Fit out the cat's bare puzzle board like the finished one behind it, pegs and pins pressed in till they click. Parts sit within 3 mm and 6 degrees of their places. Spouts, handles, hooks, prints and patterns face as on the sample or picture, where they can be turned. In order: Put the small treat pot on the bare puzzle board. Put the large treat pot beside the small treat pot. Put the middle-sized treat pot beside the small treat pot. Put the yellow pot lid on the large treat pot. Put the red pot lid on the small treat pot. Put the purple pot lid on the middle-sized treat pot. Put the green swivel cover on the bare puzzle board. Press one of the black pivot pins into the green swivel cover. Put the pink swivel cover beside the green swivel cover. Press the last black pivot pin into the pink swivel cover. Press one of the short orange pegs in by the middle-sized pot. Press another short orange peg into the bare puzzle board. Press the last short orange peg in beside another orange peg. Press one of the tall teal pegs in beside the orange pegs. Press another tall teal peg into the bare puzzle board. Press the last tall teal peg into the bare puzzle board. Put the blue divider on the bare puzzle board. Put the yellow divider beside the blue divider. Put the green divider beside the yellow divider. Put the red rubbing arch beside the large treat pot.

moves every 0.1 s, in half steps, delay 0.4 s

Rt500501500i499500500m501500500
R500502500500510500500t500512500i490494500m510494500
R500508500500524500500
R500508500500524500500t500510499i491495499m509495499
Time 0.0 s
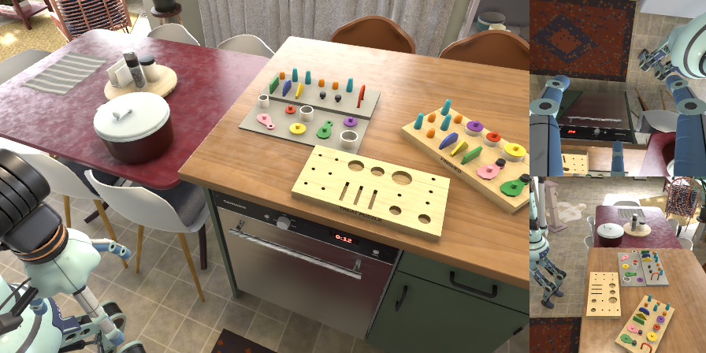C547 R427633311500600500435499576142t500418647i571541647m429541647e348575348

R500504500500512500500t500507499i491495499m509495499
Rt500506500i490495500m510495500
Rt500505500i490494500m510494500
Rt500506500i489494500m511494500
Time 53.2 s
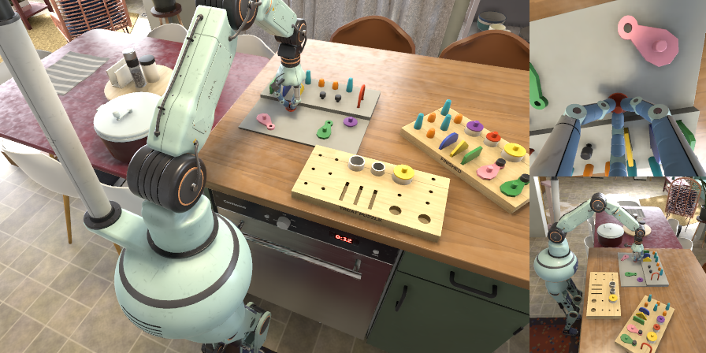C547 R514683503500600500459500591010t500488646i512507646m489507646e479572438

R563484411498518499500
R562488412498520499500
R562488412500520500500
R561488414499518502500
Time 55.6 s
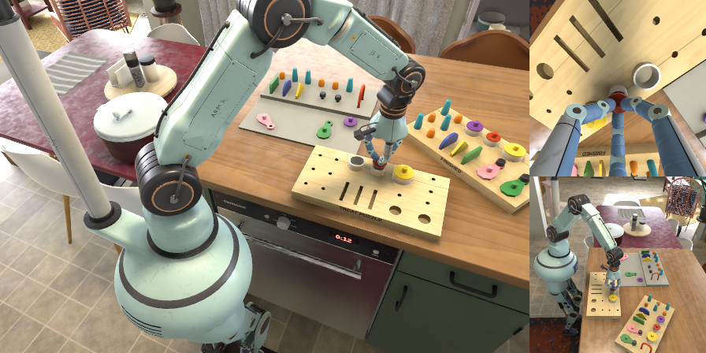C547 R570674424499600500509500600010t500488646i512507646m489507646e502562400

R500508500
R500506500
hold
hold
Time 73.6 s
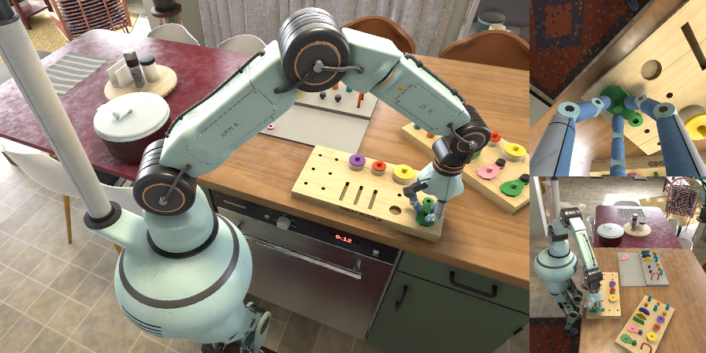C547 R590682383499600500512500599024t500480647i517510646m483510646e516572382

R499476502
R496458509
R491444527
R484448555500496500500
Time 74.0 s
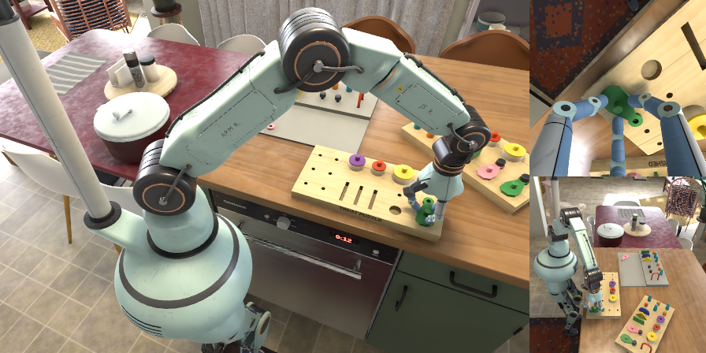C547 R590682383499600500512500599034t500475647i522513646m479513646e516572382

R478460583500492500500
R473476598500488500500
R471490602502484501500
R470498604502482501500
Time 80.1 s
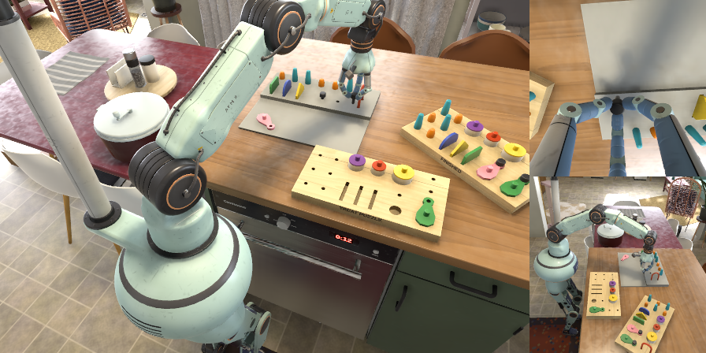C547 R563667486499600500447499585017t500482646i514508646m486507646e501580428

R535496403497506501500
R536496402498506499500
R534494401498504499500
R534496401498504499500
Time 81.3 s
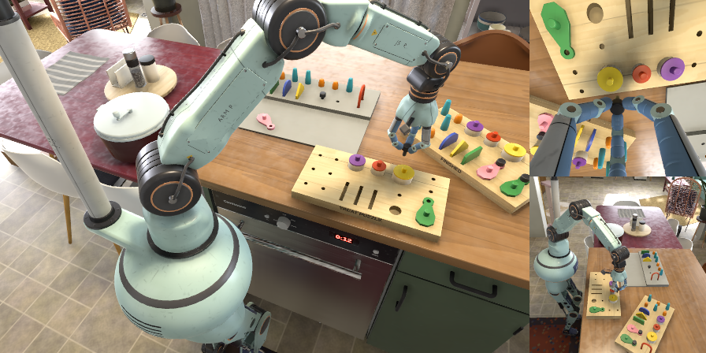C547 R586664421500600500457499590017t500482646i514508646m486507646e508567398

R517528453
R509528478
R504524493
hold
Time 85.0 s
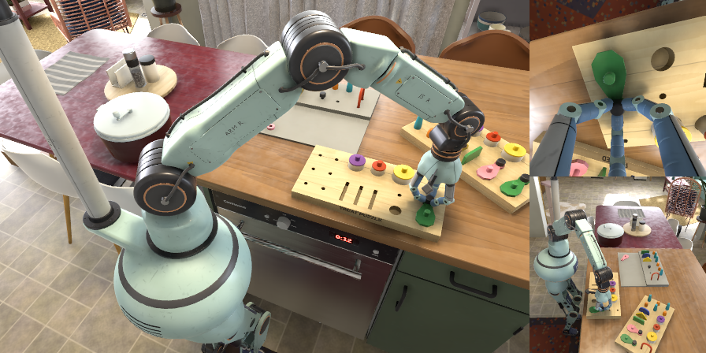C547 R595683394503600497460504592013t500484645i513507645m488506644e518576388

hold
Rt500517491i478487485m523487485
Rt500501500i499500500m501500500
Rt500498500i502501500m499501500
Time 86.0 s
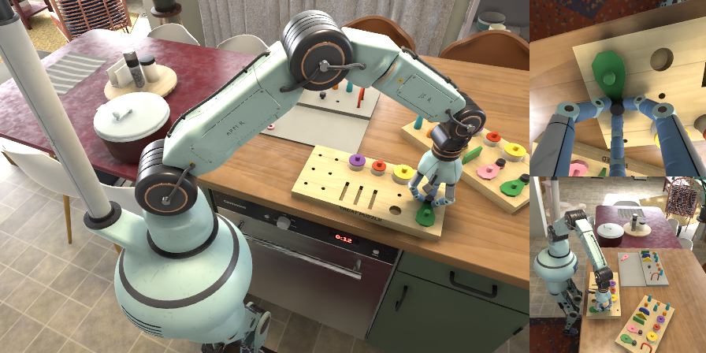C547 R595683394502600497460503592019t500481645i515509645m485508646e518575388

R500476500
R493458505m498501501
R479444519500502500500t500499500m499501500
R459446538500506500500i501500500
R440458557500512500500t500499500
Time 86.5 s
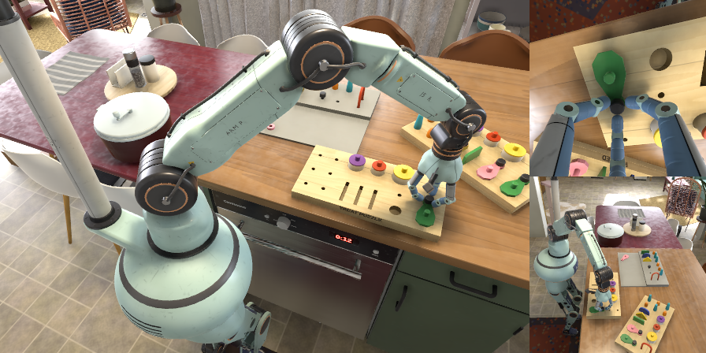C547 R595681394502600497460503592027t500479646i519511646m481511646e518575388

R427474571500518500500
R422490575502524501500
R419500576501528503500
R423504573501530503500
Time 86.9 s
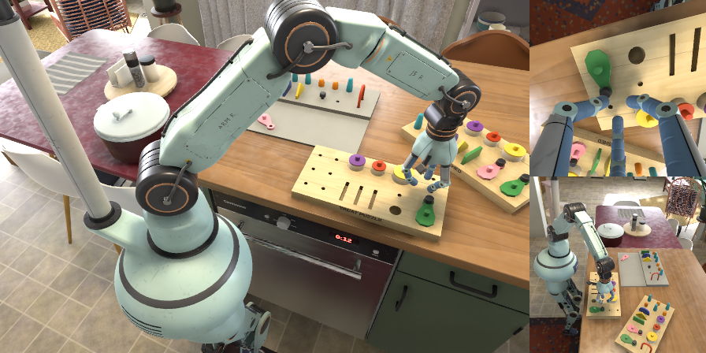C547 R589671400502600497463504593029t500477646i520511646m480512646e512568389

R422506575502530501500
R420506574502530501500
R419504576502532501500
R422504575504532502500
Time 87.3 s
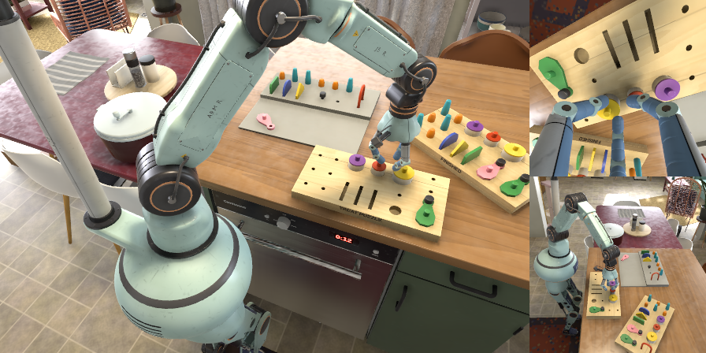C547 R571668417502600497482504598030t500477646i520511646m480512646e500560396

R423506573504532502500
R422506575502532501500
R422504575502530501500
R419504576502532501500
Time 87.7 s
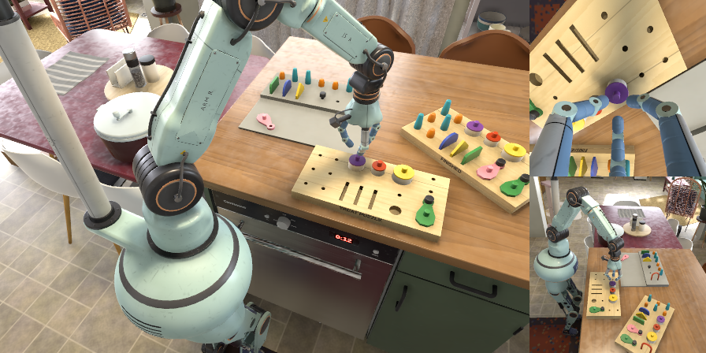C547 R554669433501600497505503600030t500477646i520511646m480512646e491555402

R421504577504532502500
R421506577504532502500
R421506577502532501500
R423504573502532501500
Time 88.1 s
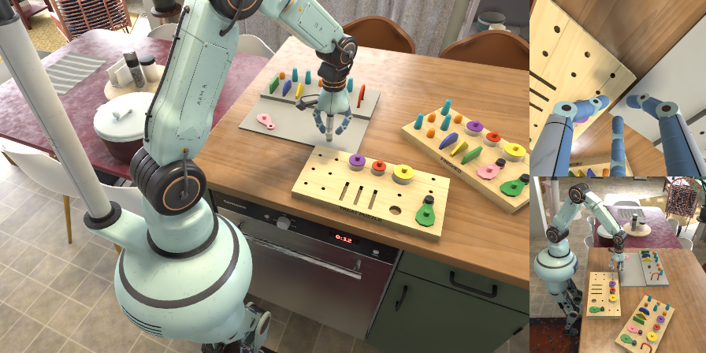C547 R537670450501600497528502596030t500477646i520511646m480512646e483553408

R423504573502530501500
R422506575504530502500
R421510577504528502500
R423514573502522501500
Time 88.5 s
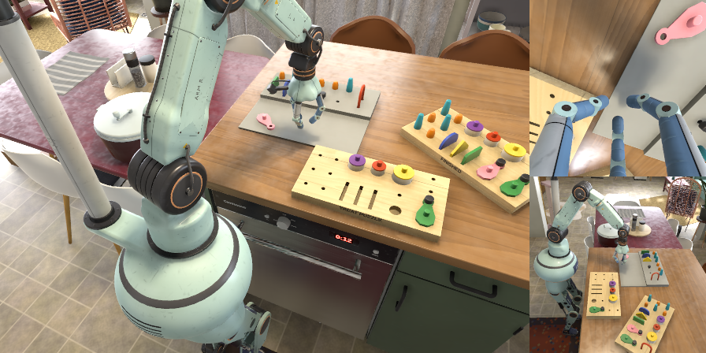C547 R519672467501600498551501586030t500477646i520511646m480512646e476553414

R431522566502514501500
R444530555501508503500
R462534539502506501500
R484532519502502501500
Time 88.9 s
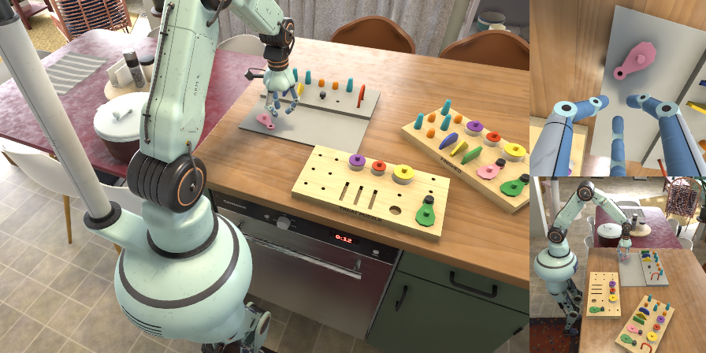C547 R502673483500600499568501573030t500477646i520511646m480512646e470555422

R493524505
hold
hold
hold
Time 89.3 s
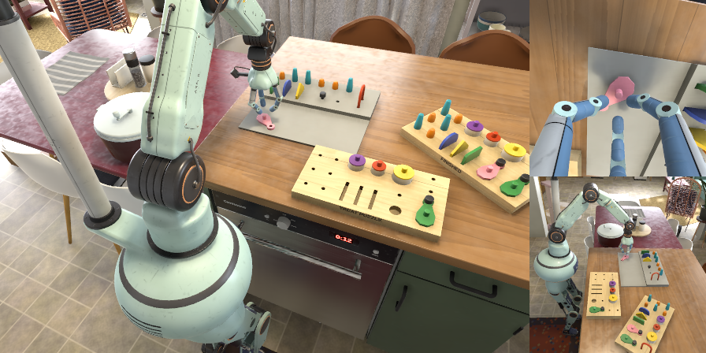C547 R491680494500600499573500569030t500477646i520511646m480512646e467560430

R500510500t500502500i497498499m503498499
R500522500t500511495i486492493m514492493
R500524500t500504499i494497498m506496498
R500520500t500511495i486492492m514491492
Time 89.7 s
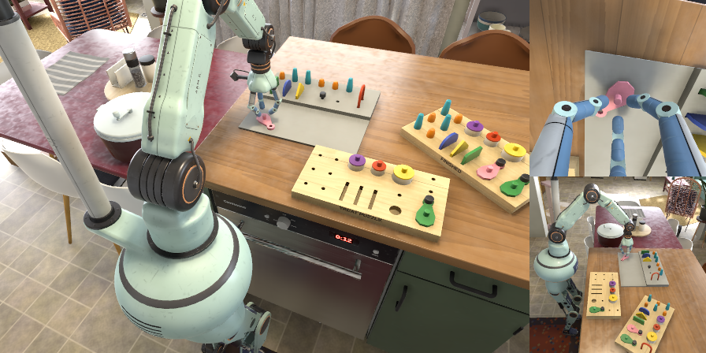C547 R490682494500600499572501569030t500477646i520511646m480512646e467562432

R498514499t500499501i501501501m499500501
Rt500494503i508505505m491505505
Rt500491504i511507506m489507506
R500502500t500495503i510506505m490506505
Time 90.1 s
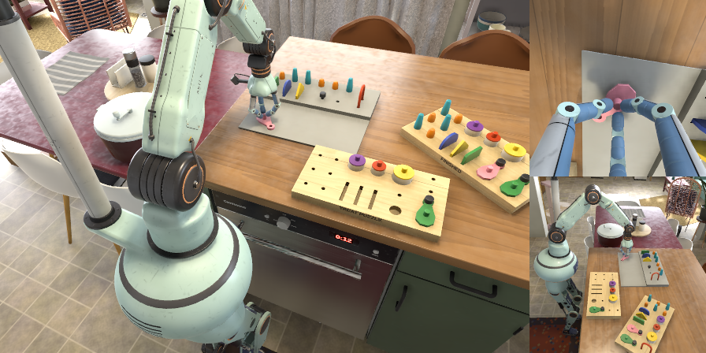C547 R490686494500600499572501569012t500483644i511506643m489507643e468563434

Rt500504501i497498501m503498501
Rt500504500i497498499m503499499
Rt500506497i491495496m509495496
Rt500506499i495497499m506497499
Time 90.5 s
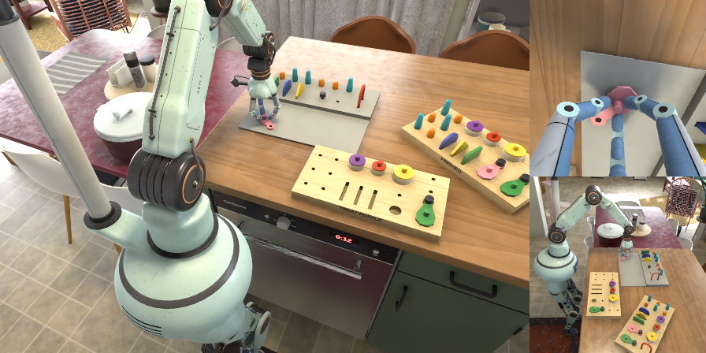C547 R490687494500600499572501569026t500479646i518510647m482510647e468564434

Rt500504501i497498501m503498501
Rt500502501i498499501m502499501
Rt500497500i496498500m499501500
Rt500503498i497498498m504498498
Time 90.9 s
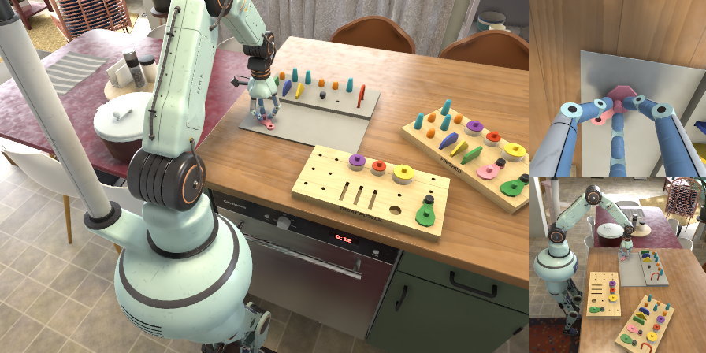C547 R490687494500600499572501569015t500484645i513508645m487508645e468564434

Rt500507497i493496496m508495496
Rt500506498i496498497m506496497
Ri496498497
R500498500i495497497
R500494500
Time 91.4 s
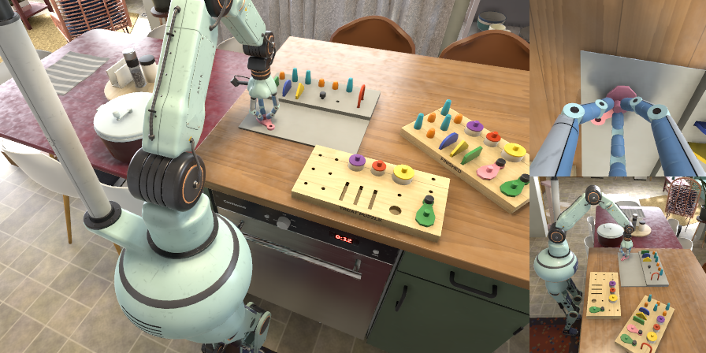C547 R490687494500600500572501569012t500485646i511506647m488507646e468564434

R501480498m506497497
R504466496
R514454480500496500500
R529448465500490500500m506496497
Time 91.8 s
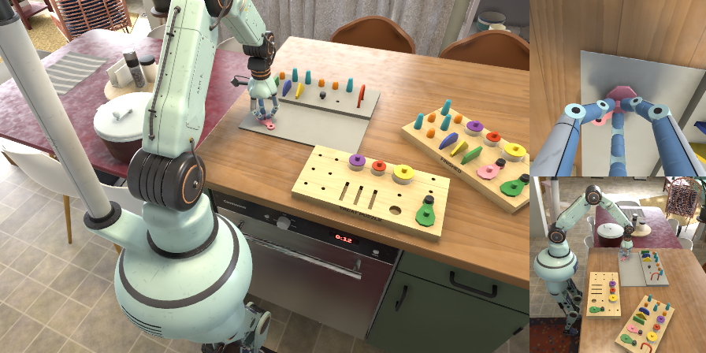C547 R490687494500600499572501569010t500487646i511506646m489507646e468564434

R544452444500480500500
R554466433498472499500t500505498i494497497
R554476433498466499500m507496496
R547486441498464499500t500506498i493497497m508495496
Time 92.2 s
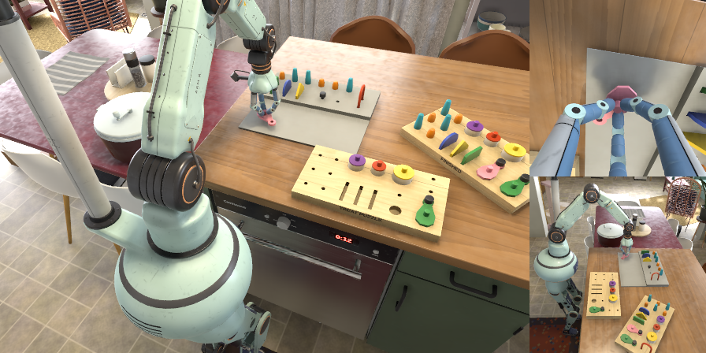C547 R492680493500600500571500570010t500487646i511506646m489507646e467560430

R545492446500464500500
R544494448500464500500
R541494449498464499500
R540494451498464499500
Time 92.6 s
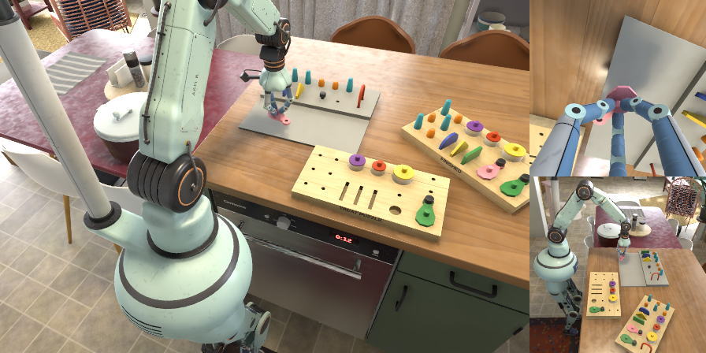C547 R502672479500600500556500583010t500487646i511506646m489507646e469554420

R541496449498464499500
R541496449498466499500
R541494449498464499500
R541494449500464500500
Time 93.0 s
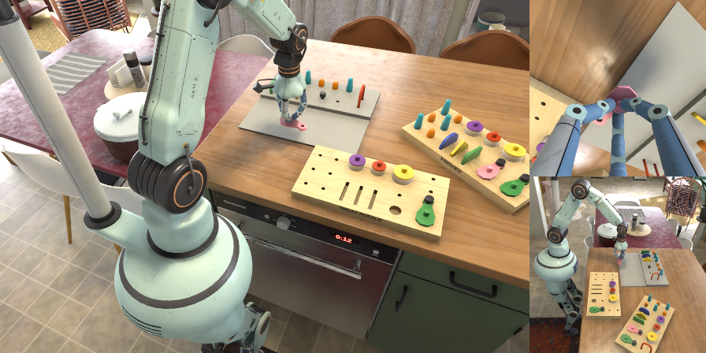C547 R512670468499600500532500595009t500487646i511507646m489507646e472551413

R541496449500464500500
R541496449498464499500
R541494449498464499500
R540494451500464500500
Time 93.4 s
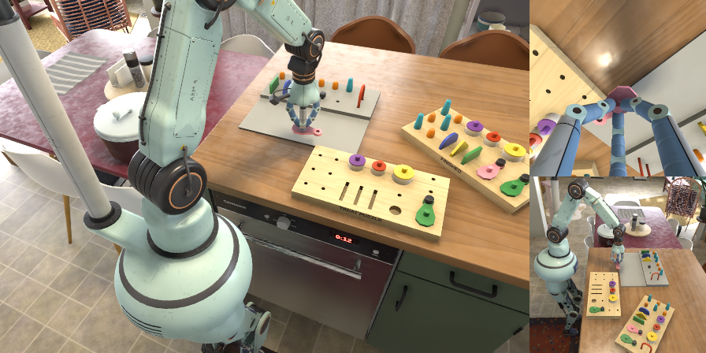C547 R521669457500600500505500600009t500487646i511507646m489507646e474550408

R543494450501464498500
R541496449499464497500
R540496451498464499500
R541494449498464499500
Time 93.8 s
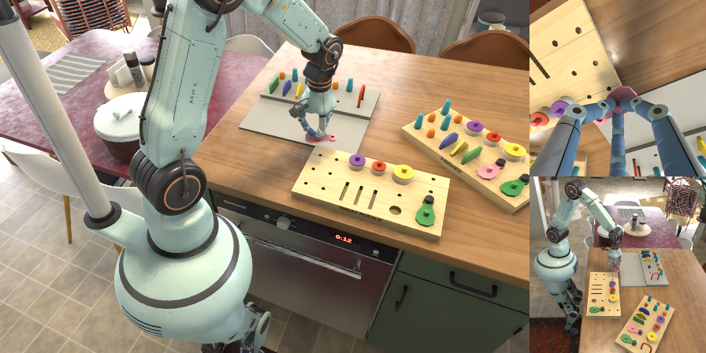C547 R530668445499600500478500598009t500487646i511507646m489507646e477549404

R541494449498464499500
R541494449500464500500
R540496451500464500500
R540496451498464499500t500506496i493498497m508496495
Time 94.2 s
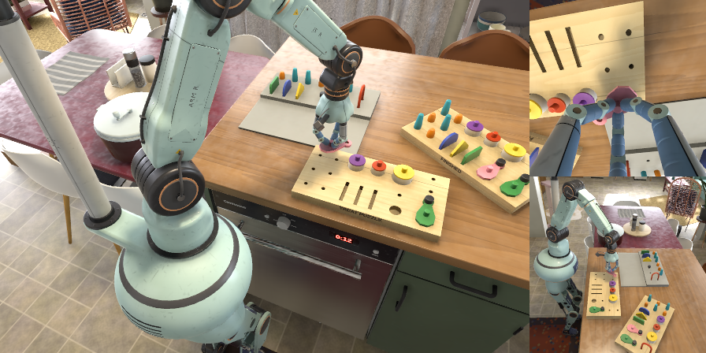C547 R539667434500600500452499588009t500487646i511507646m489507646e480549400

R542494452498464499500
R541494449498464499500
R541496449500466500500
R541496449500464500500
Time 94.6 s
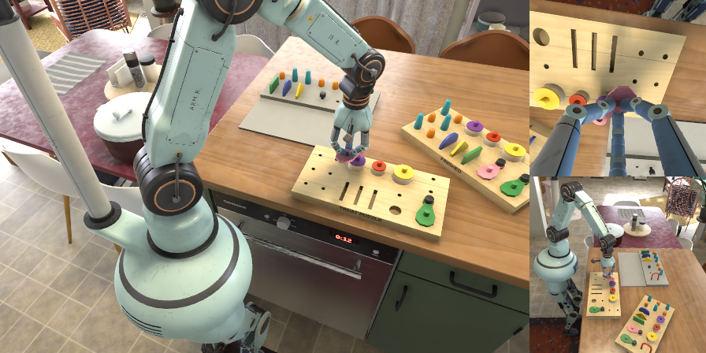C547 R548666423499600501430499572009t500487646i511507646m489507646e484550396

R545500446498464499500
R548506444498466499500
R552520437500468500500
R553536435500470500500
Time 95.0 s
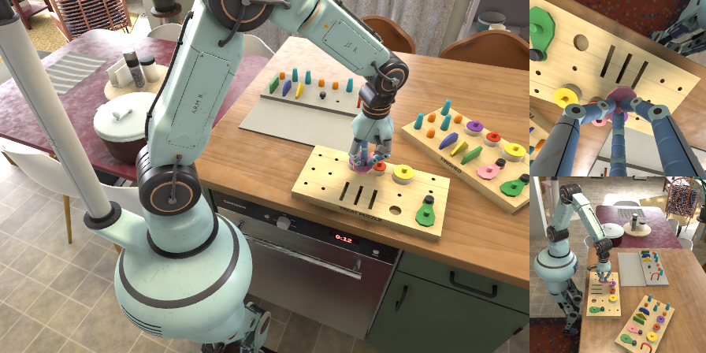C547 R558665412499600500414499550009t500488645i511507646m489508646e489551392

R541550449498478499500
R526556471499488497500
R511548487
R504532497t501505498m509495496
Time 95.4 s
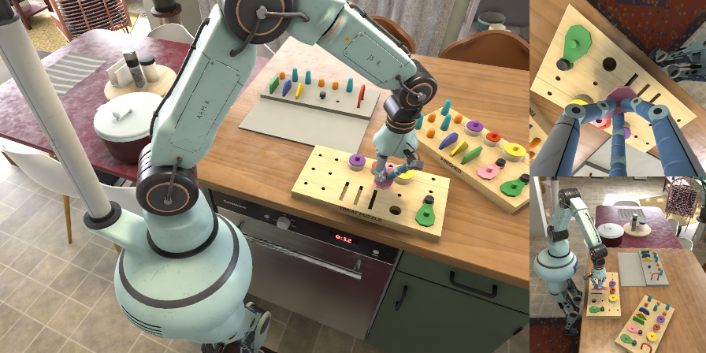C547 R568667399499600500404499526009t500488645i511507646m489508646e496555388

R500516500500500500500
hold
R500500500
hold
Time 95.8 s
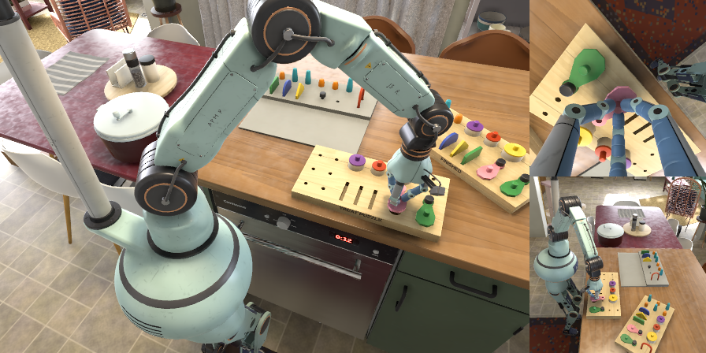C547 R574678391499600500401499515009t500488645i511507646m489508646e505561386

hold
R500502500500502500500
R500504500500504500500
R500506500500504500500
hold
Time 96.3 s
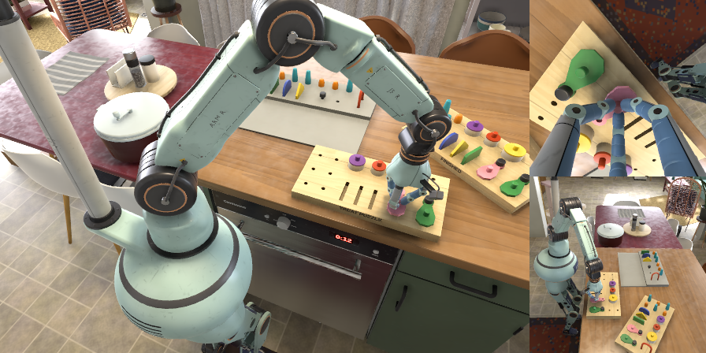C547 R575680391499600500401499515009t500488646i511507646m489508646e506562386

R500504500
R500506500
hold
hold
